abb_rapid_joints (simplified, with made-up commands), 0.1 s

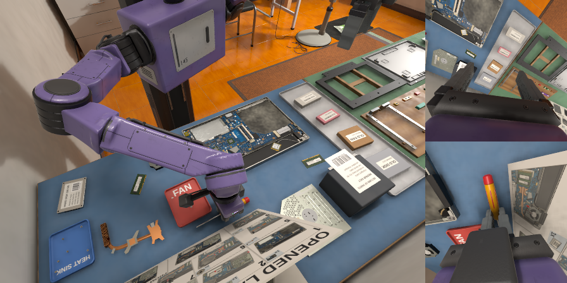R joints 113 52 55 88 -49 -89 -15, 552 -327 815, 0 0 -100, 94 -33 0, 15. L joints 147 -4 16 52 33 -116 54, 573 130 1118, 0 0 -100, 0 100 0, 94. Torso joints 631. Base. Camera 697 -490 1390, -45 43 -78, 73 68 -4
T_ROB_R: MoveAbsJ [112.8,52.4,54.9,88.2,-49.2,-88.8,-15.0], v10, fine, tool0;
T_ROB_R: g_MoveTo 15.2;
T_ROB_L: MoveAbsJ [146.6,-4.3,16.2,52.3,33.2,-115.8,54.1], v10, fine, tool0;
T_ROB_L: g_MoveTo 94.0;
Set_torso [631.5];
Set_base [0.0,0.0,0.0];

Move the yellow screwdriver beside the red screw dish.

T_ROB_R: MoveAbsJ [113.0,52.8,54.9,88.7,-49.7,-88.4,-15.0], v20, fine, tool0;
T_ROB_R: g_MoveTo 30.2;
Set_base [-0.1,0.0,0.0];
